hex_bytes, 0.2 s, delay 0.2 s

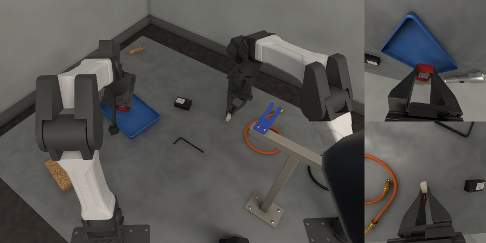R 151 699 594, -26 96 -10, -95 -24 21, 11. L -193 680 603, 5 87 48, -99 -2 13, 34. Camera 741, 0 78 63, 100 0 0

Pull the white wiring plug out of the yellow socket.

7FF7C08AB81A81481FFD184C8038817FA82E7F6AC6
